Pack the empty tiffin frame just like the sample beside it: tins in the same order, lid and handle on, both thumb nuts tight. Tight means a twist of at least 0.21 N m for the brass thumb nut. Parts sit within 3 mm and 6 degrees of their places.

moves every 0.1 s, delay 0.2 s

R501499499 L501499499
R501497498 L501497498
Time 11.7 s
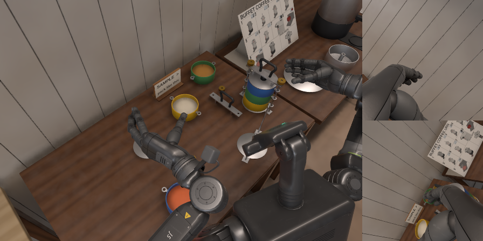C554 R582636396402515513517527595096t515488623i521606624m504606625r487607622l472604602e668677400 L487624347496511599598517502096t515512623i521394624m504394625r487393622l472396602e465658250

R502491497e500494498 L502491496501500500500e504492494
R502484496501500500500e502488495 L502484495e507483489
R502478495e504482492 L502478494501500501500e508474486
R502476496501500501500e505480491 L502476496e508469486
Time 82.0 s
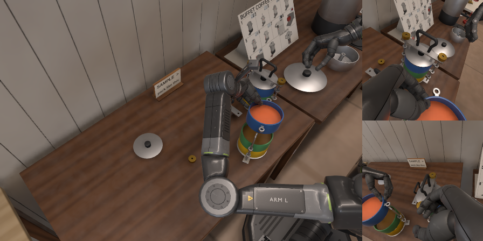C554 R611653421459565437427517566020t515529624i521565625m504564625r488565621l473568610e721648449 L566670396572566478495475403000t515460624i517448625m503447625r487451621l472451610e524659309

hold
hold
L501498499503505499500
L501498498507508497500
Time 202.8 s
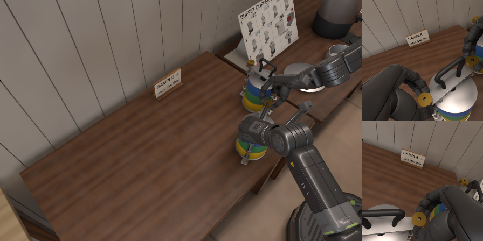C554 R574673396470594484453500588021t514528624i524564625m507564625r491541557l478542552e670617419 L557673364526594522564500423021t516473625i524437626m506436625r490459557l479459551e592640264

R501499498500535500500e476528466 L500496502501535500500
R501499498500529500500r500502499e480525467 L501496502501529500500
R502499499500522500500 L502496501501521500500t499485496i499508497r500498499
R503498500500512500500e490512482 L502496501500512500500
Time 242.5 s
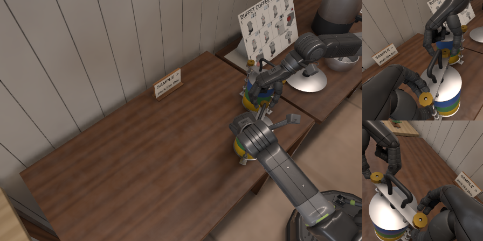C554 R570674396499595469400501506031t515523624i523570625m506570625r490540566l479539560e672638427 L555673364533594511530501405021t515473624i524436626m506438625r490457556l478458550e590642273

Rt500499500i500495500m500495500
Rt500499500i500495500m500495500
Ri500495500m501495500
Ri500499500m501495500
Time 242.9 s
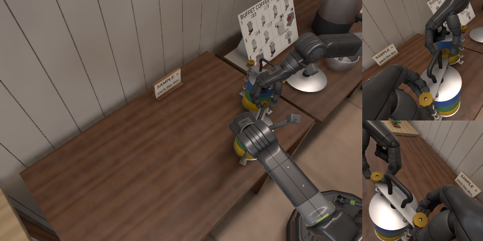C554 R570674396499595469400501506025t515524625i523564626m506564625r490540566l479539560e672638428 L555673364533594511530501405021t515473624i524436626m506438625r490457556l478458550e590642273

Rt500504499i500498499m500499499
Rt501513497i499495498m499496497r500500498l500500498
Rt502519495i499491497m499493496r500500497l501500497
hold
Rr500500497l501501497
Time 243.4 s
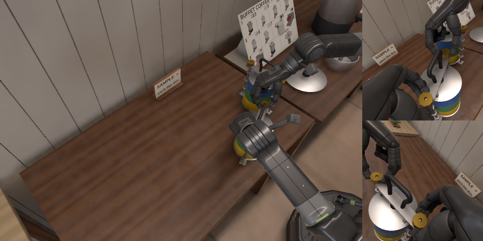C554 R570674396499595469400501506022t515525624i523563625m506562625r490540565l479539559e672638428 L555673364533594511530501405021t515473624i524436626m506437625r490457556l478458550e590642273

Rm500492497r500500497 Lt499487496m500504499
Rt502517496i498491497l500500498
Ri498490497r500500497l500500498
Rt502518495l500500498
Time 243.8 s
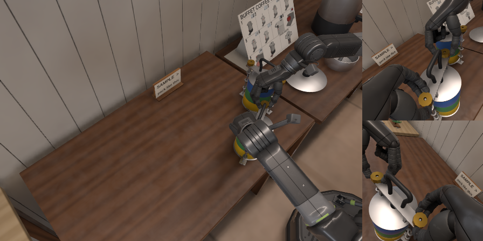C554 R570674396499595469400501506021t515526624i524562625m506561625r490540561l479540555e672638427 L555673364533594511530501405021t513472624i524437626m506437625r490457556l478458550e590642273

Rt502519495r500501497l500501498 Lt500487497i498510497
R502498500500502500500l500501498
R502498500500505500500m500491497r500501498l500501498
R502498501500509500500t502520494m500491496r500501498
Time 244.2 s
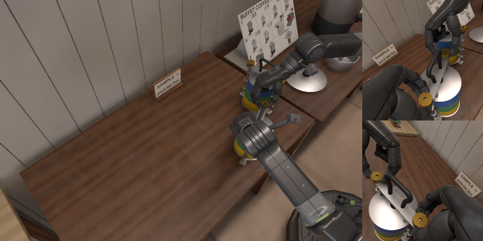C554 R571674396499595469400501507021t515526624i523562625m506561625r490541558l478541553e672638428 L555673364533594511530501405021t513472624i524437626m506437625r490457556l478458550e590642273

R502499501500514500500t503520494i499489496l500501499 Lt501487497
R502499501500517500500
R503498501501518500500t504521494m499490495r499502499e501488501
R503498501501519501500
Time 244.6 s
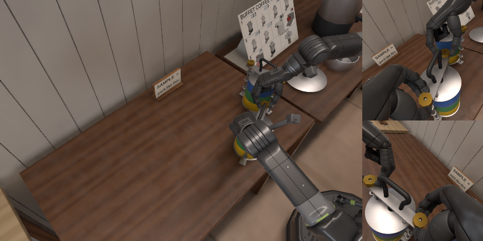C554 R571674396493595469403501525021t513526624i524562625m507562625r490542556l478542551e673636429 L555673364533594511530501405021t513472624i524436626m506437625r490457556l478458550e590642274

R502498501500519501500t505522493m499489495
R503498501500519500500
R503498501500519500500
R502498500500519500500 Lt502487497i498511497
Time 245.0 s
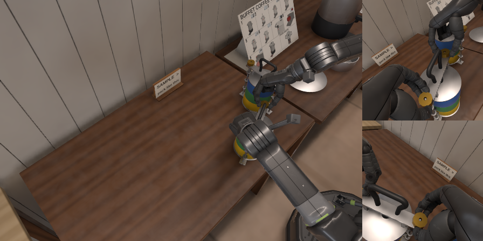C554 R571674397485595473413501550020t514526624i525562625m507562625r489543556l478542551e673632429 L555673364533594511530501405021t514472624i524436626m506437625r490457556l478458550e590642274

R502499500501519500500e493491489
R503499501501518500500t507523493
R503499501500514500500
R502499501500510500500
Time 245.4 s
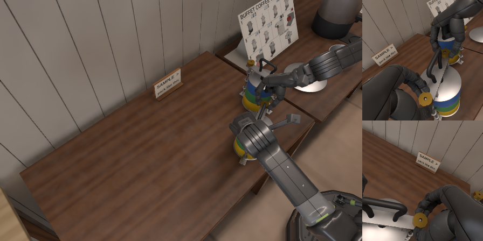C554 R571674397478595478429500570021t512526624i525561625m507562625r489543556l478542551e671629425 L555673364533594511530501405021t514472624i525436626m506436625r490457556l478458550e590642274

hold
Rt510523493i497490497m498488495
hold
hold
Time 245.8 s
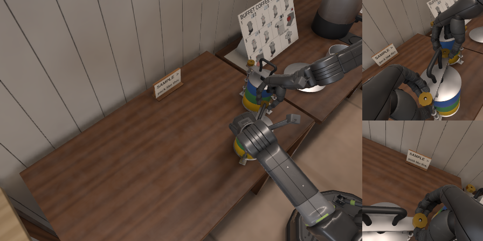C554 R571674397476595480435499576021t512526624i524561625m508562625r489543556l478542551e670629424 L555673364533594511530501405021t514472624i525436626m506436625r490457556l478458550e590642274

Rt506515497i499494498m499493497
R502500501t500503500i500499500m500499500
Rt499500500i501501500m500501500 Lt503487496m500505498
Rt499499499i500502499m500502500
Rt500499499i500502499m500503500
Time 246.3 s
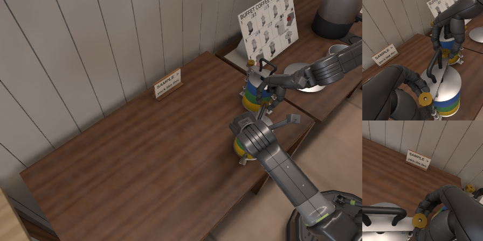C554 R571674397476595481435499576023t512524625i524562626m507562625r489543556l478542551e670629424 L555673364533594511530501405021t514472624i525436626m506437625r490457556l478458550e590642274

Rt500498500i500503500m500504501
Rt501494500i500509501m500510500r500498502l500499502
Rt502495500r500499504l501498503
Rt502498500i500507500r500498507l501498506
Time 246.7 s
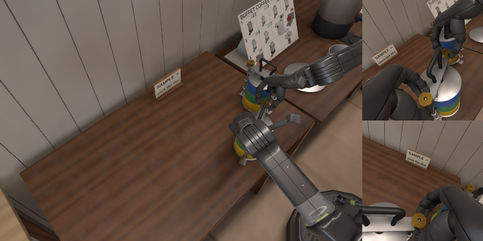C554 R571674397477595480436500576031t512521624i524566625m507567626r490543556l478542551e670629424 L555673364533594511530501405021t515472624i524437626m506437625r490457556l478458550e590642274

Rt502502500m499502500l500499504
Rm499500500r500500503l500500502
Rr500500502l500500502
R502499500500497500500r500500502
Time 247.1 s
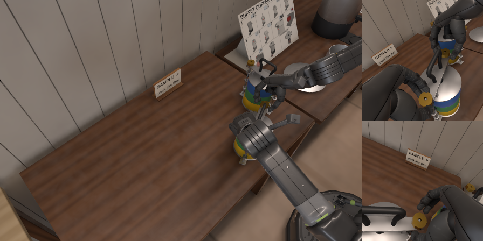C554 R571674397477595480435500576039t515520624i524573625m506574625r490541563l478540557e670629424 L555673364533594511530501405021t515472624i524437626m506437625r490457556l478458550e590642274

R502498500500491500500
R502498500499482500500r500500502l501500501
R502498501499473500500l501500501
R501499501499466500500 Lt503487497i497512496m500504499
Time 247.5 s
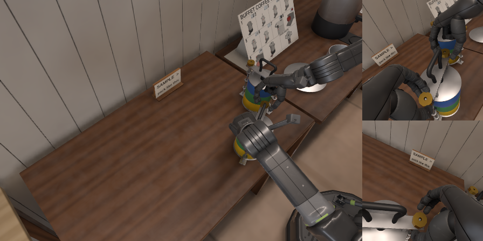C554 R571674396480595477426500567038t515520624i524573625m506573625r490541565l478540558e672630426 L555673364533594511530501405021t515472624i525437626m506437625r490457556l478458550e590642274

R500498501499464500500r500499501e505512507
R500498501500465500500
R500497500500472501500
R500498499499481501500
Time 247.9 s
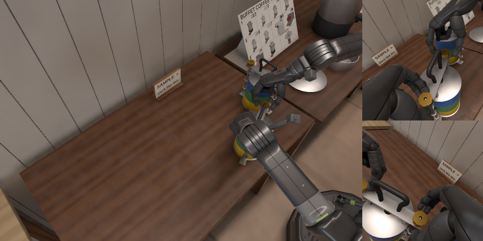C554 R571674397494595470403502525038t515520624i524573625m506573625r490540566l479539559e674635430 L555673364533594511530501405021t515473624i524437626m506437625r490457556l478458550e590642274

R501499500500491500500
R502499501500497500500 Lt503490498i499509497m501502500
R502499500 Lm501501500
Lt502491498
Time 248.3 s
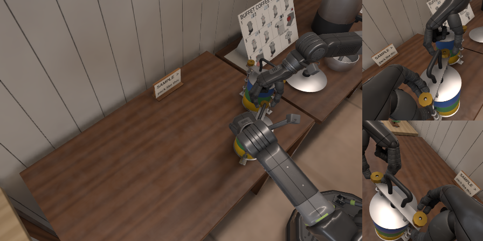C554 R571674396499595469400501507038t515520624i524573625m506573625r490540566l479539559e673637428 L555673364533594511530501405021t515473624i524437626m506437625r490457556l478458550e590642274

Rt500501500i500499500m500499500 Li498509497
Rt500504500i500496500m500496500
Rm500496500
Rt500504500i500496500m500496500
Rt500503500i500496500m500496500
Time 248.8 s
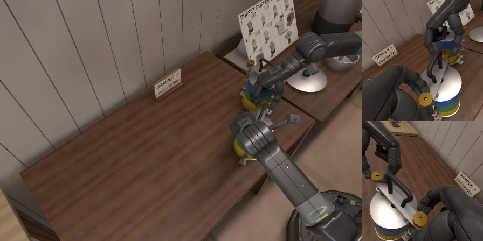C554 R571674396499595469400501507032t515523624i524570625m506570625r490540566l479539559e673637428 L555673364533594511530501405021t516473624i524436626m506437625r490457556l478458550e590642274

Rt500503500i500496500m500496500
Rt500503500i500496500m500496500
Rt500503500i499500500m500495500
Rt500504500m500501500
Rt500505499i499496499m500498499
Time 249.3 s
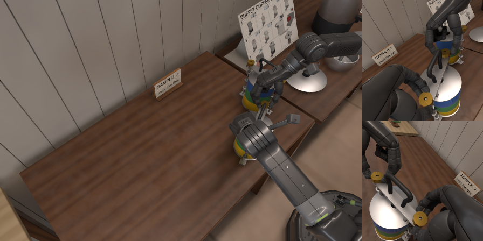C554 R571674396499595469400501507024t515527624i524567625m506565626r490540566l479539559e673637428 L555673364533594511530501405021t516473624i524436626m506437625r490457556l478458550e590642274

Rt501512497i499492498m500494497r500500497l500500498
Rt501514496i499490498m500491497
Rr500500497l501500497
Rt501514496i499491498r500500497
Rl501501498
Rr500500497l500501498
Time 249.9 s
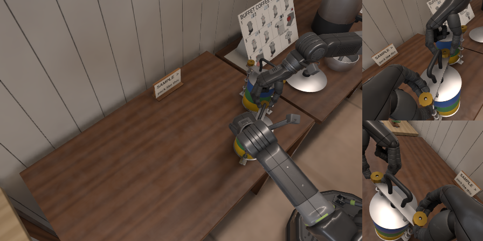C554 R571674396499595469400501507021t515529624i524565625m507564625r490540562l479540556e673637428 L555673364533594511530501405021t515473624i524436626m506437625r490457556l478458550e590642274

hold
Rr500501497l500500498
hold
R502499500500503500500r500501497l500501498
R503499500500507500500
R503499500500512500500
